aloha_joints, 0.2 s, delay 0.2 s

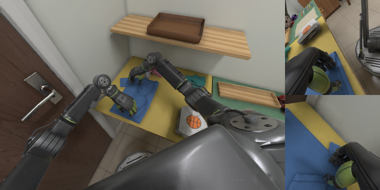R joints 40 29 -29 80 62 -74 -36, 557 -183 45, 0 0 -100, 56 83 0, 30, tips 15 24 125, 21 69 126, 4 70 125, -13 70 122, -28 72 109. L joints 50 7 -59 80 82 -93 -74, 375 -56 39, -1 0 -100, 71 70 -1, 36, tips 15 -21 124, 21 -72 125, 4 -72 125, -13 -73 121, -27 -75 110. Torso joints 367. Base. Head -23 54. Camera 90 -30 586, 54 -23 -81, -39 -92 0
[0.864, 0.124, -1.028, 1.400, 1.425, -1.627, -1.287, 0.38, 0.015, -0.021, 0.124, 0.021, -0.072, 0.125, 0.004, -0.072, 0.125, -0.013, -0.073, 0.121, -0.027, -0.075, 0.110, 0.700, 0.504, -0.512, 1.396, 1.086, -1.299, -0.623, 0.31, 0.015, 0.024, 0.125, 0.021, 0.069, 0.126, 0.004, 0.070, 0.125, -0.013, 0.070, 0.122, -0.028, 0.072, 0.109, 0.367, 0.000, 0.000, 0.000, -0.404, 0.944]

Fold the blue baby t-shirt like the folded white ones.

[0.864, 0.124, -1.028, 1.400, 1.425, -1.627, -1.287, 0.38, 0.015, -0.021, 0.124, 0.021, -0.073, 0.125, 0.004, -0.072, 0.125, -0.013, -0.073, 0.121, -0.028, -0.074, 0.109, 0.744, 0.422, -0.539, 1.409, 0.885, -1.268, -0.318, 0.31, 0.015, 0.024, 0.125, 0.021, 0.069, 0.126, 0.004, 0.070, 0.125, -0.013, 0.070, 0.122, -0.027, 0.072, 0.109, 0.367, 0.000, 0.000, 0.000, -0.404, 0.944]
